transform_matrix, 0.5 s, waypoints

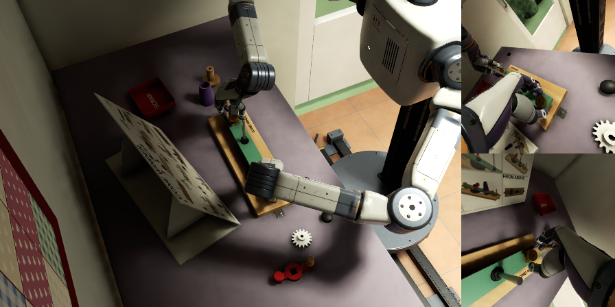R 525 -117 92, -14 -4 -99, 58 -81 -5, 35, tips 15 21 124, 24 72 125, 6 72 126, -10 40 66, -22 39 60. L 527 158 69, 0 0 -100, 53 85 0, 35, tips 15 -22 125, 24 -71 125, 6 -72 125, -10 -40 66, -22 -39 59. Base. Camera 866 853 1252, -19 -57 -80, -92 39 -6
right matrix: 0.800 0.583 -0.143 0.525 0.584 -0.811 -0.040 -0.117 -0.140 -0.052 -0.989 0.092; gripper: 0.035; thumb: 0.015 0.021 0.124; index: 0.024 0.072 0.125; middle: 0.006 0.072 0.126; ring: -0.010 0.040 0.066; little: -0.022 0.039 0.060
left matrix: -0.849 0.528 -0.004 0.527 0.528 0.849 0.001 0.158 0.004 -0.001 -1.000 0.069; gripper: 0.035; thumb: 0.015 -0.022 0.125; index: 0.024 -0.071 0.125; middle: 0.006 -0.072 0.125; ring: -0.010 -0.040 0.066; little: -0.022 -0.039 0.059
base: 0.000 0.000 0.000

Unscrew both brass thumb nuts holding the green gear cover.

right matrix: 0.800 0.583 -0.144 0.525 0.584 -0.811 -0.040 -0.117 -0.140 -0.052 -0.989 0.079; gripper: 0.036; middle: 0.006 0.073 0.126; little: -0.021 0.039 0.059
left matrix: -0.849 0.528 -0.004 0.527 0.528 0.849 0.000 0.158 0.004 -0.002 -1.000 0.069; thumb: 0.015 -0.021 0.125; ring: -0.010 -0.041 0.066; little: -0.021 -0.039 0.059
